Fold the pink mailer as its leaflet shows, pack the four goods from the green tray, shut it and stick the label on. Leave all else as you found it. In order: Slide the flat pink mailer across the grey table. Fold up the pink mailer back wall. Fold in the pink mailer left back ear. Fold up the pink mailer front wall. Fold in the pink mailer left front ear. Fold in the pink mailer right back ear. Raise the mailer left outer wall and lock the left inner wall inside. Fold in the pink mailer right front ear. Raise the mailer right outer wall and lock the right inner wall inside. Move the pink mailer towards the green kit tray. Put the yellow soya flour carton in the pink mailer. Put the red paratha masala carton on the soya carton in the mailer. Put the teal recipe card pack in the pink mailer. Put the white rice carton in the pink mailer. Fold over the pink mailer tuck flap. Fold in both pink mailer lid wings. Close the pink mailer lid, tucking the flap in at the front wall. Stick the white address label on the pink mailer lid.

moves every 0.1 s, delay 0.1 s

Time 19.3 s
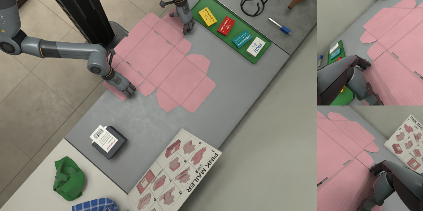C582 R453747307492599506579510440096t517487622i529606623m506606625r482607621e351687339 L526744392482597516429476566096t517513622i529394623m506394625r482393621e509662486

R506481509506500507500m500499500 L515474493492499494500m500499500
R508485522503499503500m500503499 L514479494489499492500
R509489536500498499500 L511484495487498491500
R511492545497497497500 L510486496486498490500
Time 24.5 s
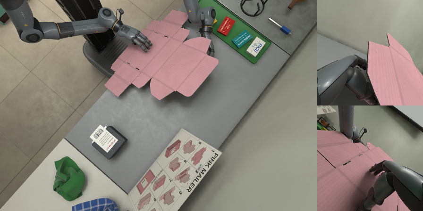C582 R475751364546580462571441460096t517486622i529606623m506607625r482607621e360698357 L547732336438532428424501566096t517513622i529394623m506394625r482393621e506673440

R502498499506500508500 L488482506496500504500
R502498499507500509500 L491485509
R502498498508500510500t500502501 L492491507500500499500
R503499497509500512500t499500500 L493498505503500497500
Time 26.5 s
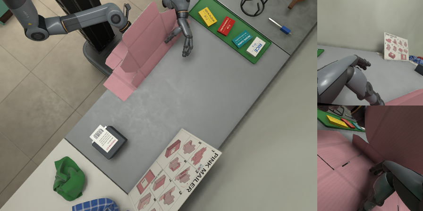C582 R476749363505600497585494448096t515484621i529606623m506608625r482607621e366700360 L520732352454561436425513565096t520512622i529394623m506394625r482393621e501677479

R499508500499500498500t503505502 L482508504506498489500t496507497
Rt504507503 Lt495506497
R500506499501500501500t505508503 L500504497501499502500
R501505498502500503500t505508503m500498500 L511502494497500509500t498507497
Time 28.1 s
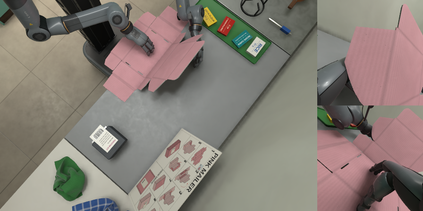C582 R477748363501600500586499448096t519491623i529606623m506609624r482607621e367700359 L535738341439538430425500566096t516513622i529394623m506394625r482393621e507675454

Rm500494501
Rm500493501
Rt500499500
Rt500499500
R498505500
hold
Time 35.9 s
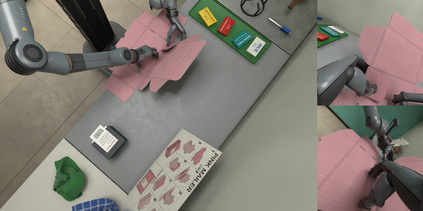C582 R482747341514598489573498568075t517501624i528592625m506593625r483594621e399641302 L517740359462542417408492538044t518475624i527418626m506411625r483408621e474693483

L500499493t499514500i500498499
R497506501500500501500 L500499493t499509500i500501499m500506500r501507500
L501499493t500506499m500504500
L501499493t500506499i500499499m500501500r500501500
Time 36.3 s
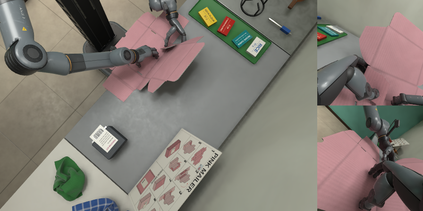C582 R482747341514598489574497568077t517500624i528593625m506593625r483594621e399641302 L517740357463542417408491537055t517488624i527417625m506415625r484415621e474694481

L500499497m500498500
L500499501t500505500i500496500m500497500r500497500
L500499504t500505500i500495500m500496500r500496500
L500500505r500497500
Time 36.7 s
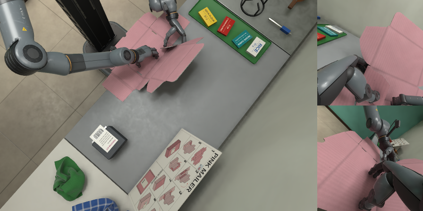C582 R482747341514598489574497568077t517499624i528593625m506593625r483594621e399641302 L517740356462542417408492538062t517494623i527415624m506415625r484415621e474694481

L501500505t501506500i501493500m500495500r500495500
L501501505t501504500i500496500m500497500r500497500
L500501506t500506500i500496500m500495500r500495500
L500501506t500504500
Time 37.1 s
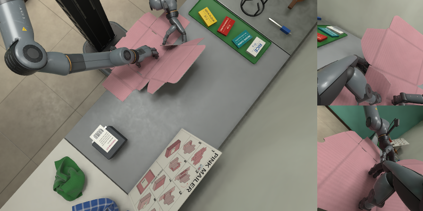C582 R482747341514598489574497568077t517499624i528593625m506593625r483594621e399641302 L517740358462542417408492538073t517499623i528409624m506411625r484411621e475693483

L501501506500500499500t500506500i500496501m500495500r500495500
L502500506499501498500i500497500
L501500504t500499500r500497500
hold
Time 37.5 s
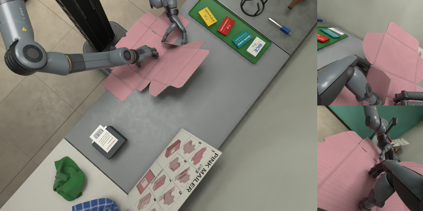C582 R482747341514598489574498568077t517500624i528593625m506593625r483594621e399641302 L518740361463542417408494539084t517506623i528405625m506406625r483406621e474693485

Lt500496500
hold
Lt499498500
hold
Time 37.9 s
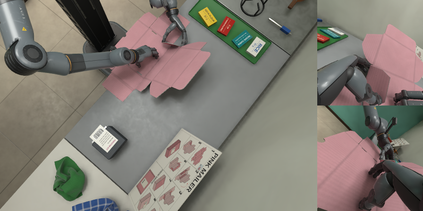C582 R482747341514598489573497568077t517499624i528593625m506593625r483594621e399641302 L517740361462542417408494539080t517502623i528405624m506405625r483405621e474692485

L501501499
Lt500499501
Lt500499501
hold
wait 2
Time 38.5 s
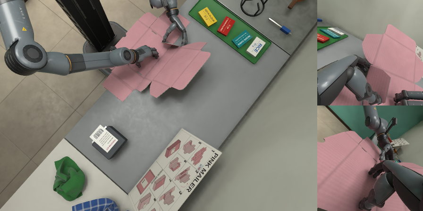C582 R482747341514598489573497568077t517499624i528593625m506593625r483594621e399641302 L517740361462542417408494539079t517501624i528405624m506405625r483405621e475692485

L502500503t500503500i500497500m500497500r500497500
L503500508500500498500t500504500m500496500
L504500511500501497500t500505500i500496501m500495500r500496500
L504499512500502497500r500497500
L505498513501502496500i500498500
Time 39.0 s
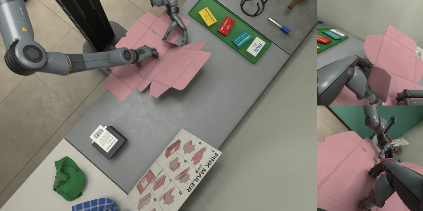C582 R482747341514598489573497568077t517499624i528593625m506593625r483594621e399641302 L519740364463543418408496539087t517505624i528402625m506402625r483402621e475691487

L506499514502502496500t500499500i500502500m500501500r500501500
L506498513502502496500t500496501i500501500
L505498512502501496500t500499500i500501500m500502500
L503497511502501496500t500499500m500501500r500503500
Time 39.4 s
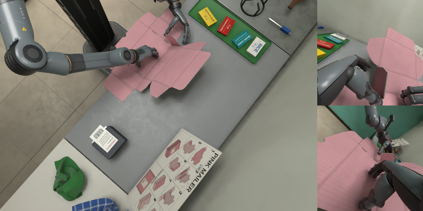C582 R482747341514598489573497568077t517499624i528593625m506593625r483594621e399641302 L521739370463547420409501542087t517505624i528402625m506401625r483401621e477688492

L503498511503501497500t500492501i500505501m500502500r500505500
L503498511503500497500t500500499i500501500r500501500
L503497511503500497500t500498499i500503499m500505500r500504500
L502497510503500497500t500500499i500501499r500504500
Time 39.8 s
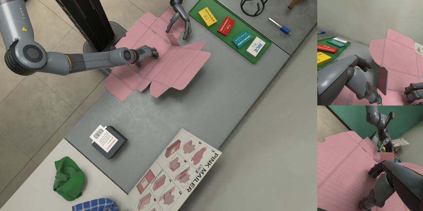C582 R482747341514598489573497568077t517499624i528593625m506593625r483594621e399641302 L522738374465551422410504543081t517501625i528404626m506403625r483405621e477685496

L503498510503501497500t500497500i500504500m500505500
L503498510502501497500t500495500i500505500m500505500r500504500
L503498511502500497500m500505500r500504500
L503498511503500497500t500496500i500504500m500505500r500504500
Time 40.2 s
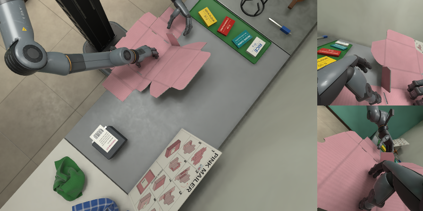C582 R482747341514598489573497568077t517499624i528593625m506593625r483594621e399641302 L523737380467557424410507544074t517499624i528408625m506408625r483409621e477683500

L500497512502501496500i500500499m500501500
L489495521498502491500t500493500i500504500m500502500
L477493530495503487500t500499500i500501500m500499500r500499500
L471494535494504485500
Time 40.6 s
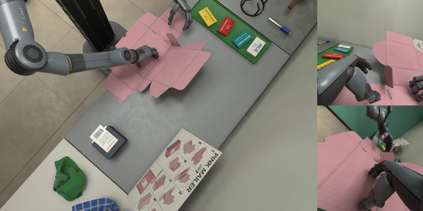C582 R482747341514598489573497568078t517499623i528593625m506593625r483594621e399641302 L522735386471560425412514545066t517494624i527411624m506412625r484413621e473681505

L470494533493504484500t500504500i500498500m500498500r500498500e447498515
L471495528494505484500e451498510
L471496523496506484500e461495507
L472498516498507484500r500499500
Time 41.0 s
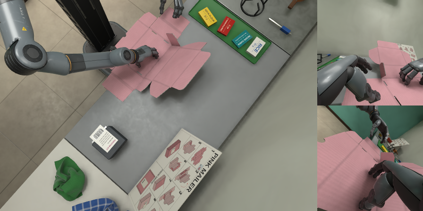C582 R482747341514598489573497568077t516499624i528593625m506593625r483594621e399641302 L510732400481559421421538548067t517495624i527411625m506411625r484411621e451680512

L473499510499507484500
L473500506500507484500
L473500504501507484500
L474500503501508484500
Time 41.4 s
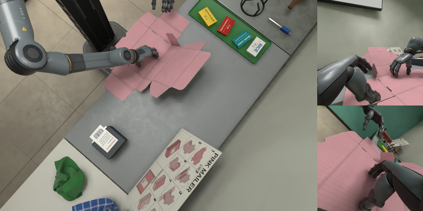C582 R482747341514598489573497568077t516499624i528593625m506593625r483594621e399641302 L498732406488561422438557554068t517496624i527411625m506411625r484410621e439677514

L474501503501508484500
L473502503501507484500
L472503502500506484500
L470505500498506485500
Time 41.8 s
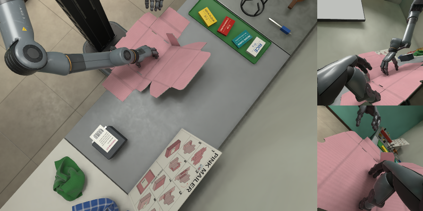C582 R482747341514598489573497568077t516499624i528593625m506593625r483594621e399641302 L487732408496565424460569560068t517496624i527411625m506411625r484410621e432675514

L468508498497505486500
L465512495494504486500
L464516492492503487500
L466520486490502489500
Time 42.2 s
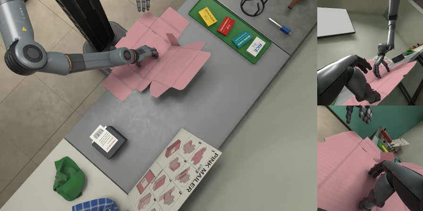C582 R482747341514598489573497568077t516499624i528593625m506593625r483594621e399641302 L473735407505560420481579558069t517496624i527411625m506411625r484410621e422675511

L470522480490502492500
L478521472491502494500
L486518466493502497500
L495512459496502499500
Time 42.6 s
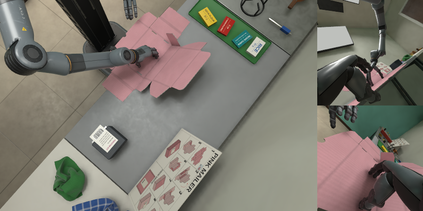C582 R482747341514598489573497568077t516499624i528593625m506593625r483594621e399641302 L461742400510548413493588547069t517496624i527411625m506411625r484410621e418683500

L501507458498502499500e519519481
L502503473e517511492
L501501491
L500500500
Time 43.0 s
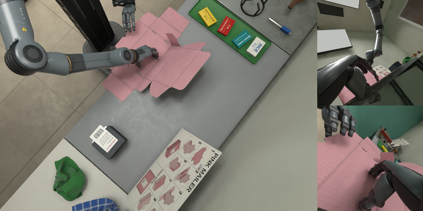C582 R482747341514598489573498568077t516500624i528593625m506593625r483594621e399641302 L459747383509542410497591542069t517496624i527411625m506411625r484410621e425691491

hold
hold
hold
R498507500 L508489499501504501500
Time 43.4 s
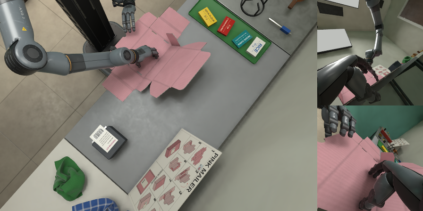C582 R482747341514598489573497568077t516499624i528593625m506593625r483594621e399641302 L459747383509542410497591542069t517496624i527411625m506411625r484410621e425691491

R498508500 L515477497502508501500
L514471495503506500500
L510470493503502500500
L512470489504500500500
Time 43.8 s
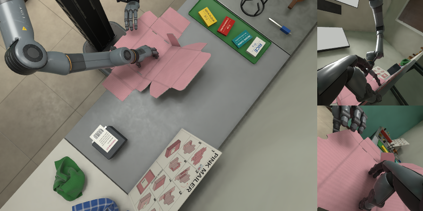C582 R482747341514598489573498568078t516499624i528594625m506593625r483594621e399641302 L462739382502545411499589545071t518498624i527411625m506411625r484410621e430689496

R497508500 L515473485504500500500t498496500
L520478482504500500500t497495500
L524483480504500500500t497493500
L526488478504500499500
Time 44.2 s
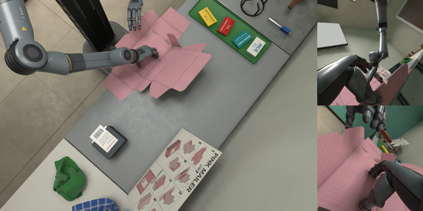C582 R482747341514598489573498568078t516500624i528594625m506593625r483594621e399641302 L468728377502551414499586551073t519500623i527411625m506411625r484410621e433688499

L527495476504500499500t496493500
L527502476504500499500
L526507478504500500500t496494500
L521509482503500500500
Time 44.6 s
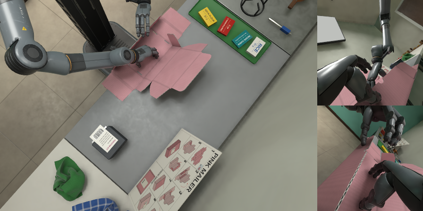C582 R482747341514598489574498568078t516500624i528594625m506593625r483594621e399641302 L478726368501556417499583556070t518497623i527411625m506411625r484410621e445692495

L514509488502500499500t495495500
L508506493
L502503499t497499501
L490498509498499500500t497500501
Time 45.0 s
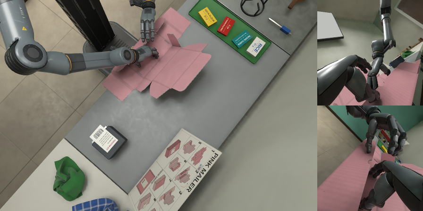C582 R482747341514598489574498568078t516500624i528594625m506593625r483594621e399641302 L483728363501559419499581559065t517492623i527411625m506411625r484410621e451695491

L478495520495499500500t497502500
L473497527495500499500t499504500
L475501530496500499500t499505500
L485506532500500500500t500504500
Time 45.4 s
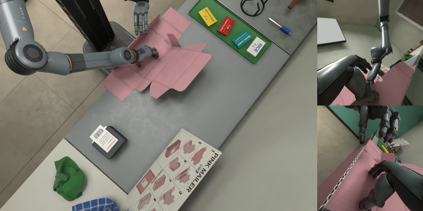C582 R482747341514598489573498568078t516500624i528594625m506593625r483594621e399641302 L474726373502555416499584555066t514493624i527411625m506411625r484410621e442691497

L494511533503501500500t502502500
L504515534506501500500
L511518533508500501500t502500499e502487517
L517521531509500501500
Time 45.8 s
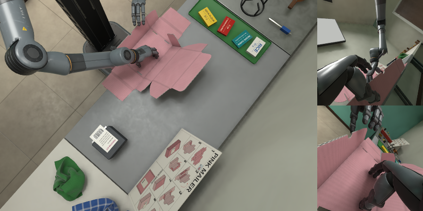C582 R482747341514598489573498568078t516500624i528594625m506593625r483594621e399641302 L472730386502558419500581558069t515496624i527411625m506411625r484410621e437684506

L518522527508500500500
L512514516505500500500
L505505505
hold
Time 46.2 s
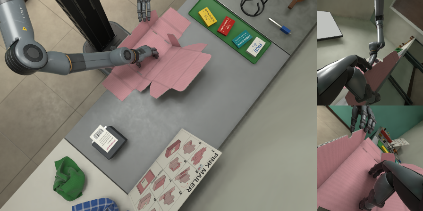C582 R482747341514598489573498568078t516500623i528594625m506593625r483594621e399641302 L478738397502566425499575566070t516496623i528408624m506411625r484410621e440681511

Li500504501
L504501499
L517496499i500505501
L530490499501501500500
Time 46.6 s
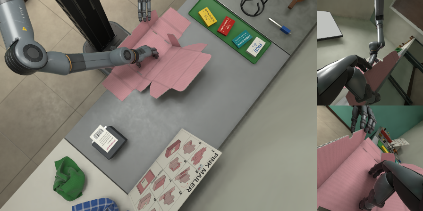C582 R482747341514598489573498568078t516500624i528594625m506593625r483594621e399641302 L479738397501566425499575566070t516496623i528408625m506410625r484410621e440681511

L536487493499503500500i499505500
L534487485497503501500i500503500
L526487476495504501500i500501500
L517487471493507500500i500498500
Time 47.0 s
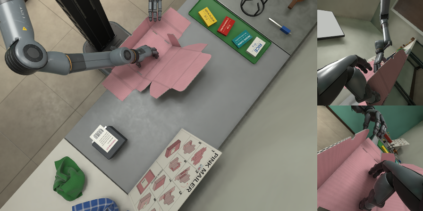C582 R482747341514598489573497568078t516499623i528594625m506593625r483594621e399641302 L492733394499565424501576565068t516496623i527413625m506410625r484410621e452682510

L507489468492510500500
L497491467492513501500t500498501
L485493471496514501500t500497501
L477495475500515500500
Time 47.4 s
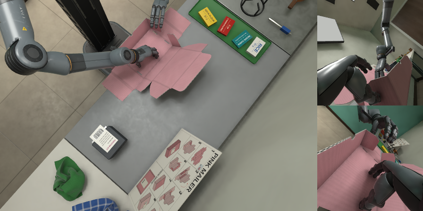C582 R482747341514598489573497568078t516500623i528594625m506593625r483594621e399641302 L495728381487556418509583555071t516498623i527411625m506410625r484410621e465687500

L474497482503517499500t501496501
L475499488504518499500
L477502493505517498500
R496506498500502501500 L480504496504516498500
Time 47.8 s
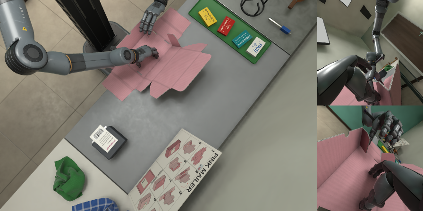C582 R482747341514598489573497568078t516500623i528594625m506593625r483594621e399641302 L482727373466559427526581553068t516495624i527411625m506410625r484410621e477687494

R489498490502507501500 L489503498503510499500t501499500
R480488481505513500500i500497500m500499500r500498500
R475482476507516499500t501504500i500498500 L498499500500501500500
R473484474508517500500t500508501i500496501m500497500r500498500 L497499500t501501499
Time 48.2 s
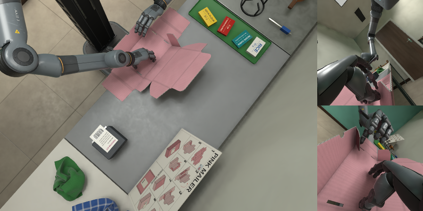C582 R477744336512599492581495558076t517501624i528593625m506593625r483593621e392641301 L478728373458562434533578553067t517494624i527411625m506410625r484410621e483685491

R475488472508517500500t500501500i500499500m500499500
R478491473509517499500t500502500i500498500m500499500r500499500 L502501499500499500500
R483493475509516497500t500497499i500501499r500499500 L510505490502495499500t501502500
R487494477509516497500t500501500i500501500m500499500r500498500 L515508481504491498500
